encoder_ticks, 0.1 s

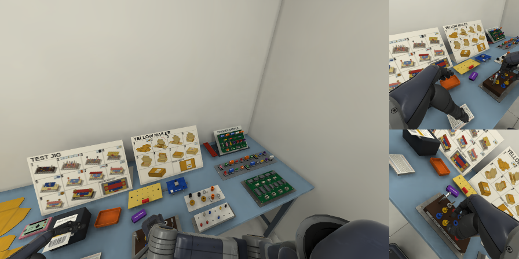R joints 20 22 -82 105 -6 -82 49, 375 51 69, 0 0 -100, 95 31 0, 9, tips 15 30 124, 15 64 125, 7 43 74, -10 41 65, -22 39 60. L joints 100 38 -76 95 90 -77 -27, 412 304 147, 0 -56 -83, -94 29 -19, 96, tips 15 12 123, 21 -106 124, 4 -106 125, -13 -107 122, -28 -104 102. Torso joints 650. Base. Camera 116 -29 714, 80 -30 -53, -35 -94 0
2271,2298,1110,3245,1983,1110,2603,9,15,30,124,15,64,125,7,43,74,-10,41,65,-22,39,60,3185,2483,1178,3124,3066,1172,1741,96,15,12,123,21,-106,124,4,-106,125,-13,-107,122,-28,-104,102,650,0,0,2048

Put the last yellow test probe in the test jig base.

2289,2322,1128,3320,2033,1046,2560,9,15,30,124,15,64,125,7,43,74,-10,40,66,-21,39,60,3186,2483,1177,3126,3066,1172,1741,96,15,12,123,21,-106,124,4,-106,125,-13,-107,122,-28,-104,102,650,0,0,2048
